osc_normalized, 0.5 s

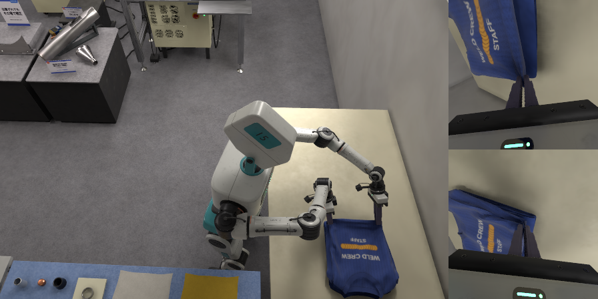R 470 81 879, 37 -18 -91, -31 90 -30, 6. L 692 162 877, 35 -48 -80, -27 77 -58, 6. Base. Camera 238 -689 2446, -22 52 -83, 93 36 -2

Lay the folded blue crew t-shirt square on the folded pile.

[-0.019, 0.058, -0.066, 0.013, 0.005, -0.002, 0.92, -0.021, 0.059, -0.069, 0.011, 0.004, 0.001, 0.92, 0.000, 0.000, 0.000]
